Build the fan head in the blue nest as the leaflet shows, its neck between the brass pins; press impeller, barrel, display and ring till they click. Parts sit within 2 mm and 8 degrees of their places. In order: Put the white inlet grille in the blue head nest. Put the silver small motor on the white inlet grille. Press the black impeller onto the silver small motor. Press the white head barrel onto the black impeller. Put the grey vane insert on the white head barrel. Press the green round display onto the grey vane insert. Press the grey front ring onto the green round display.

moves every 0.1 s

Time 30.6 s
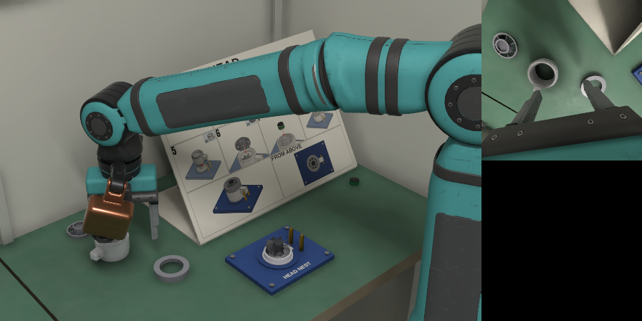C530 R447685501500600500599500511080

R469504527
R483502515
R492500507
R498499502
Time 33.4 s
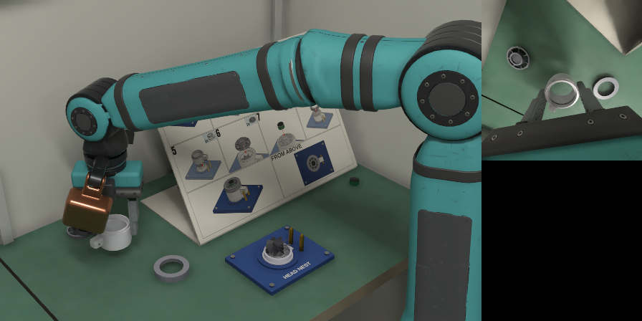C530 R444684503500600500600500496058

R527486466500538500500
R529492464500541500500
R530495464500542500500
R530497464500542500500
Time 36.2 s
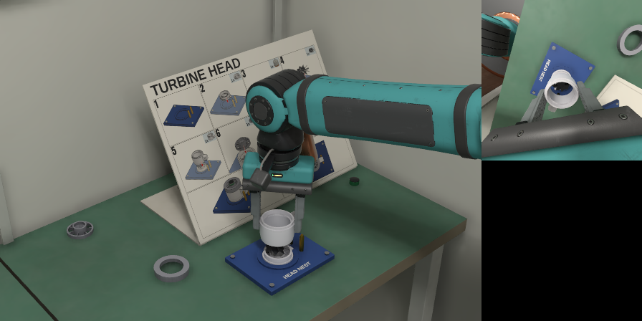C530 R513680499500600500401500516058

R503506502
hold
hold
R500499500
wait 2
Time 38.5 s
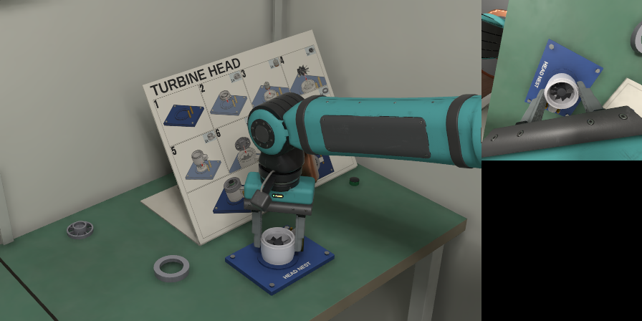C530 R513689500500600500401500517058

hold
hold
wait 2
R501505500
R501499500
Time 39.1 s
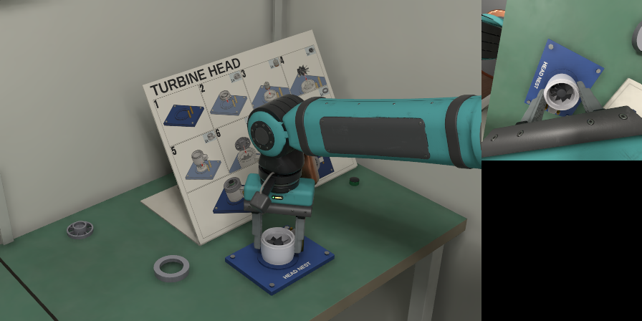C530 R513690500500600500401500517058

R501498500
R501498500500499500516
hold
hold
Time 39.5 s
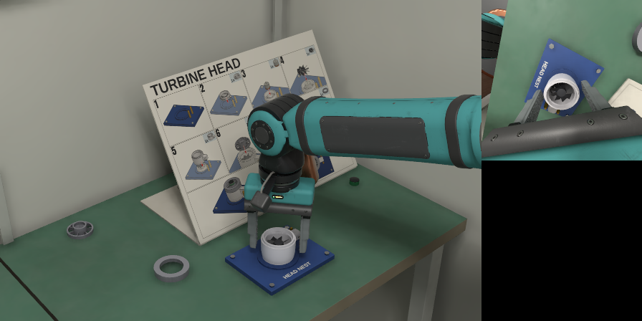C530 R514690500500600500401500516074

hold
R500498500
R500494500
R500489500
R501483500
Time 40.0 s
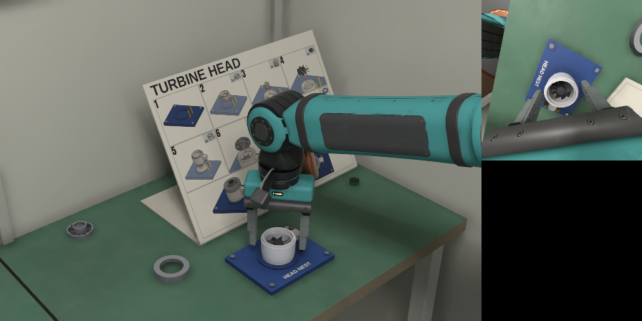C530 R513688500500600500401500516074

R499479499500499500500
R492476495500492500500
R482475490500483500504
R471481484500472500500
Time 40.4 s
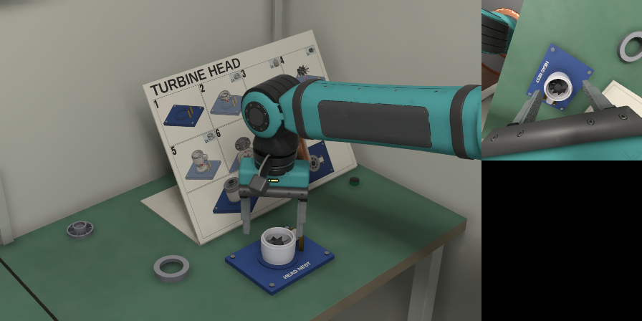C530 R510680498500600500400500505078

R462488480500465500500
R457495478500460500500
R455498477500459500504
R455499478500458500500
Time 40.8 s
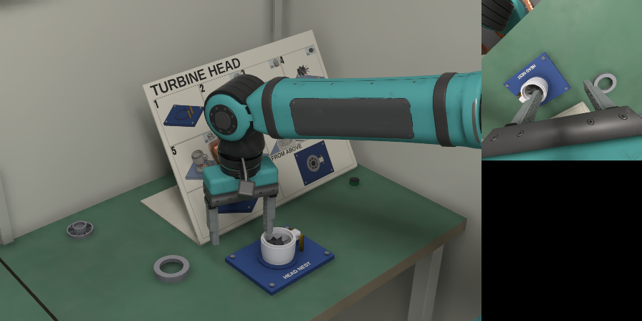C530 R496678491501600501408501461082

R455500479499458501500
R455501483499458501500
R455502487499458501504
R454504494499458501500
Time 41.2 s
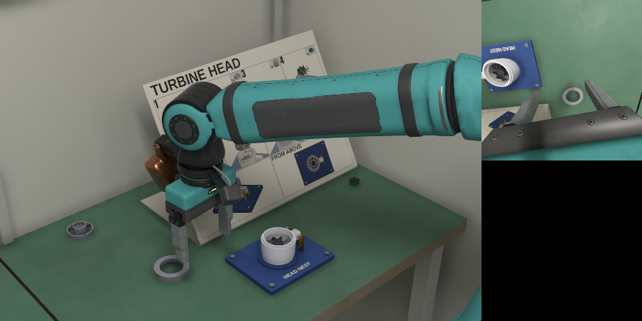C530 R481679485501600500437501422086

R454505500499458501500
R453507508500458501500
R453508514500459500500
R452509523500459500500
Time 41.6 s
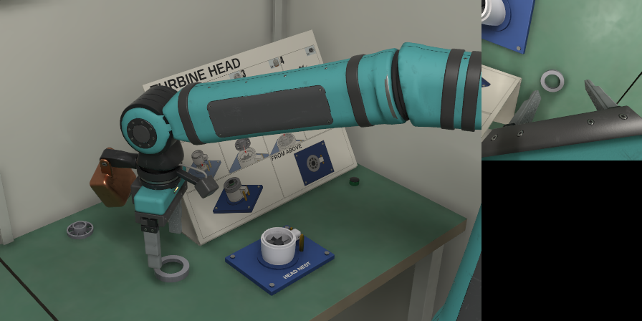C530 R465681488500600500481500402086

R453511531500459500500
R453512538500459501500
R453514542500459501500
R453514543500459501500
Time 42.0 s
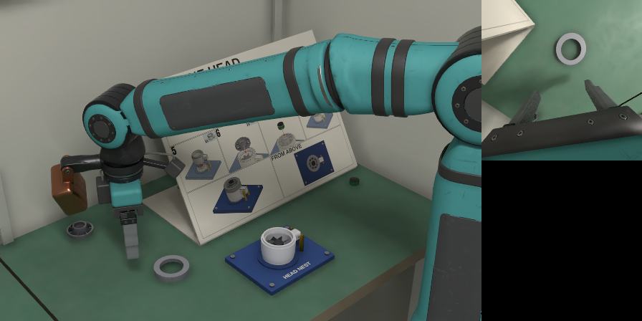C530 R449686500500600500528500404086

R453514543500459500500
R454513542500461500500
R457512540500463500500
R465510533500470501500
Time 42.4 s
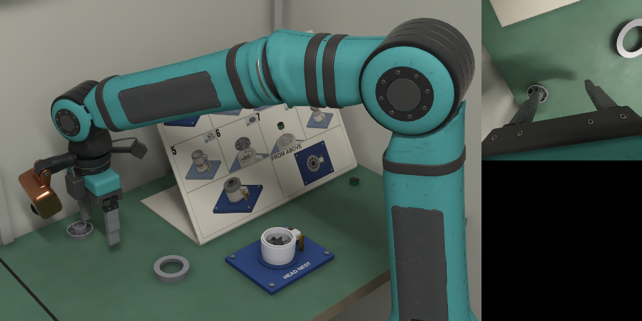C530 R433690514500600500567500426086

R475507524500477501500
R486503513500487501500
hold
hold
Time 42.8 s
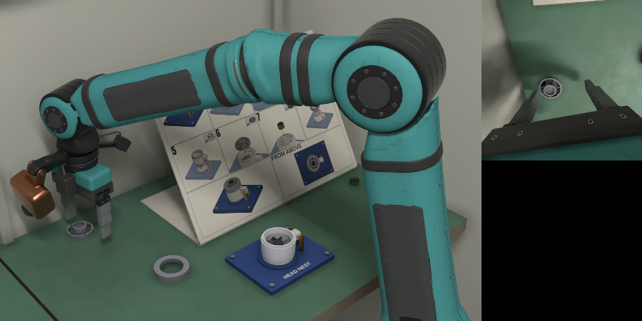C530 R428692518500600500578500437086

R500499500
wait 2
R501505500
R500510499
R500510499
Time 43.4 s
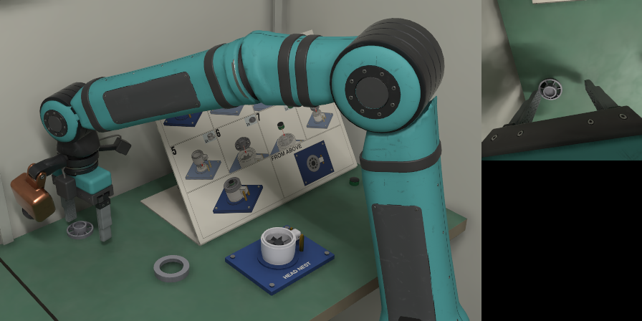C530 R428694518500600500578500437086

R500506499
hold
hold
R501499500500500500460
R501499500500500500460
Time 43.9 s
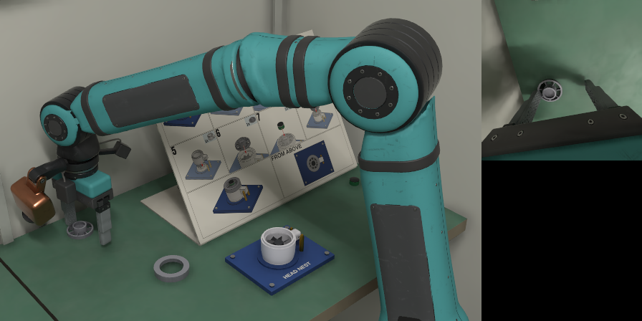C530 R428695518500600500578500437086

R501499500500500500460
R501499500500500500460
R501499500500500500469
hold
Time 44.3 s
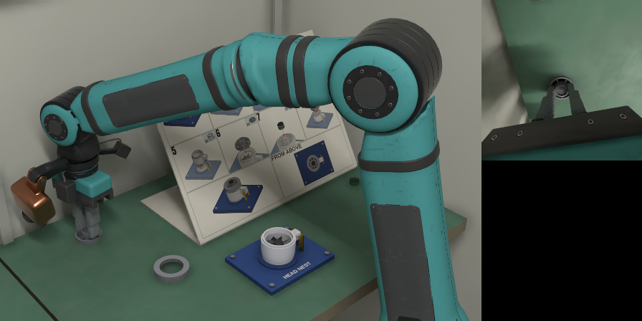C530 R428695518500600500578500437024

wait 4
R501495499
R501488499
R505478496500501500500
R511470490500504500500
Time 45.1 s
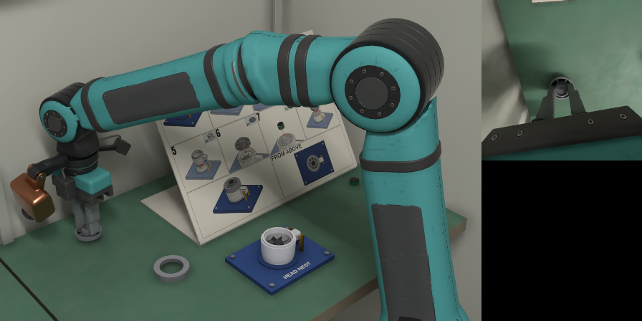C530 R428693518500600500577500437024

R524470478501510500500
R536476467500515500500
R546484458500519500500
R551490454500521500500
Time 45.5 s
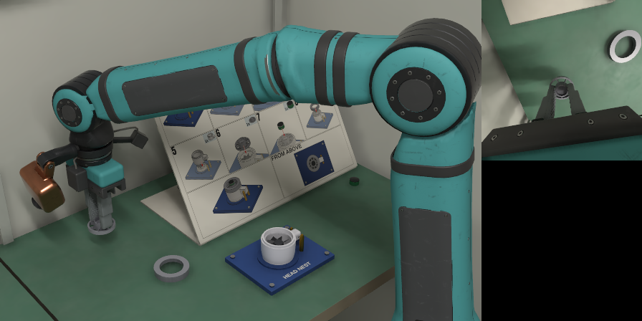C530 R438684509500600500567500426024

R552493453500522500500
R553494454500522500500
R554494456499523500500
R556494459499524500500
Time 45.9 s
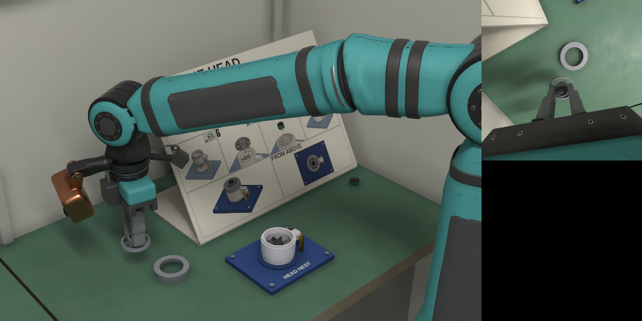C530 R455683494500600501546501411024

R560494467499526500500
R564493476500528499500
R567493490500529499500
R568493502500530499500
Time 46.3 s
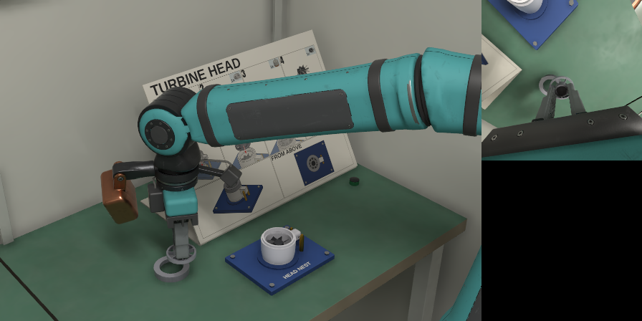C530 R476681485500600500517500401024

R567493514500530500500
R565493523500529500500
R563493528500529500500
R560494530501527499500
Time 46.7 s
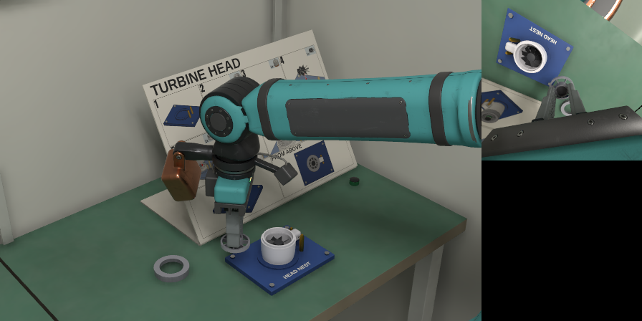C530 R498679492499600499482499402024

R552498526501524499500
R541503521501518499500
R525507513501511499500
R513509507
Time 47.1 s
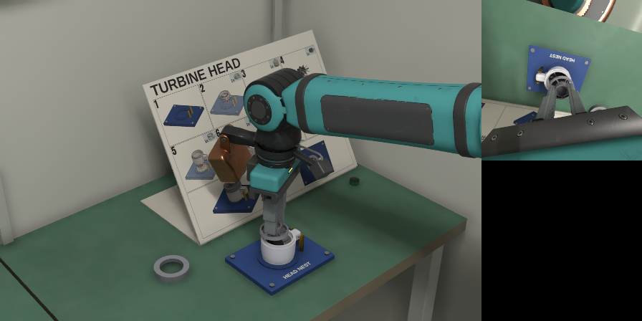C530 R512679499499600500460499409024

R504507503
hold
hold
hold
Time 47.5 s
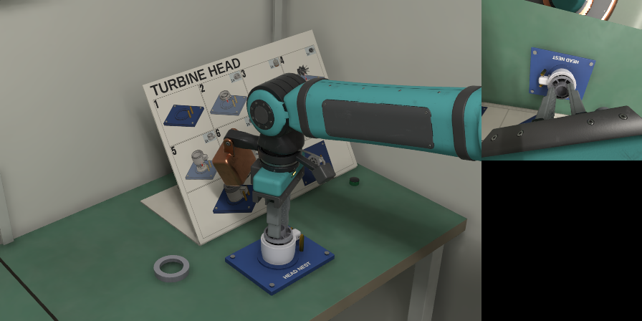C530 R513681500500600500459500409024

hold
R501503499
R502507499
R502507499
R501504500
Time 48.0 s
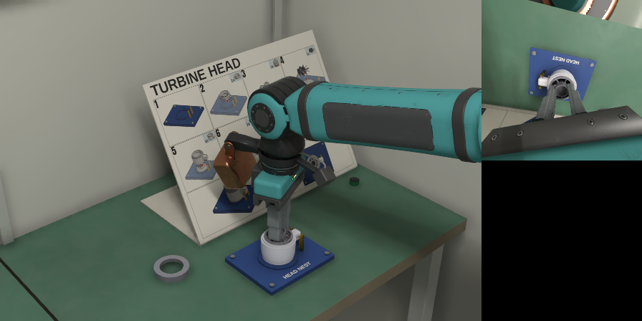C530 R514683500500600500459500409024

hold
R500502500
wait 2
R500505500
R500509500
R500512500
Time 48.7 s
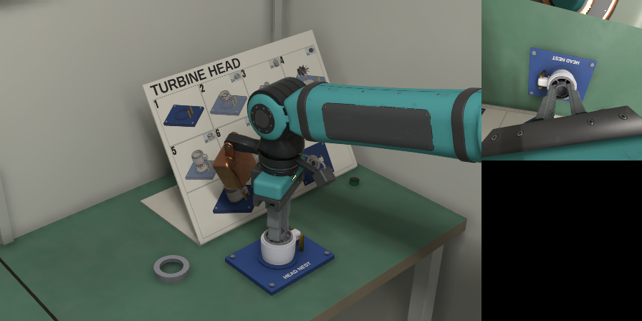C530 R513683500500600500459500409024

R500514500
R501512499
hold
hold
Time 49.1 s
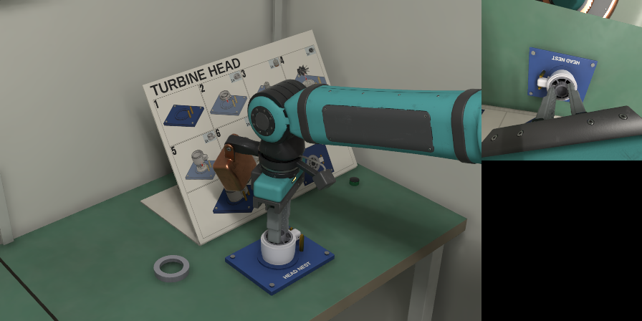C530 R513684500499600501458500409024

R501505500
R501500500
R501499500
R501498500499500499516
hold
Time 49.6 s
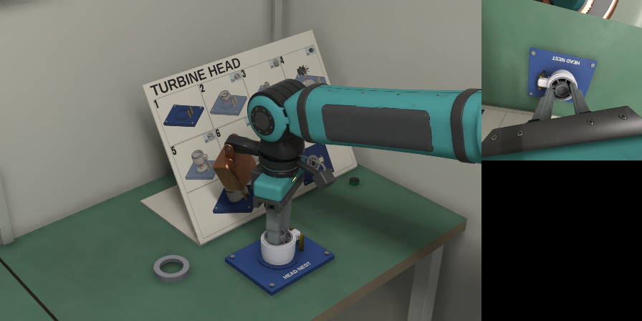C530 R514684500500600500459500409040

R500499500500500500500
hold
R500499499
R501495500
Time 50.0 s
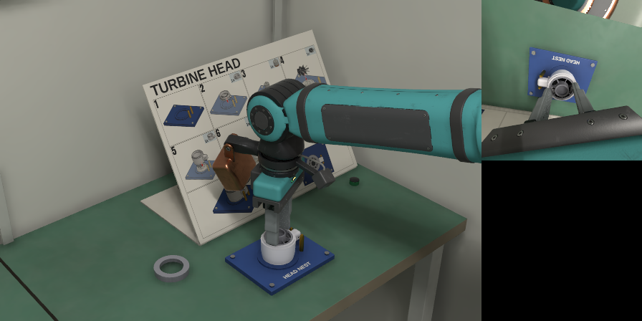C530 R513684500500600500459500409040

R502490501
R506483507501502502500
R511479515502503503500
R519482529503506506500
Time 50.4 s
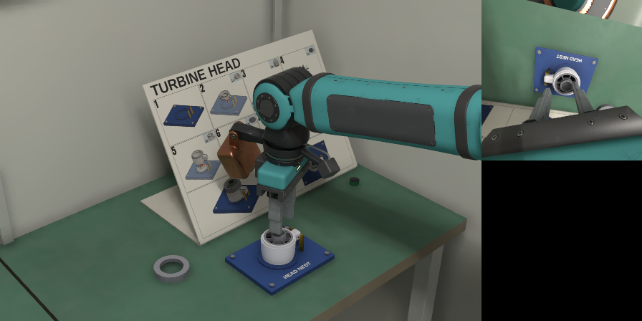C530 R515678503498600501457500410040

R527488540504508508500
R532495548506509510500
R535499552507510511500
R536503554508511511500
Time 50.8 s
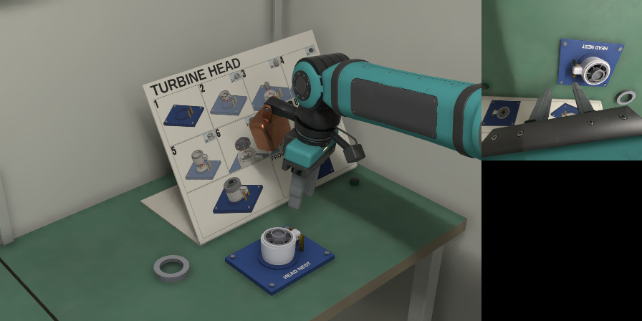C530 R525677519486599507448499415040

R538507556508511510503
R539510557509511510500
R539514558509511510500
R539518557510511510500
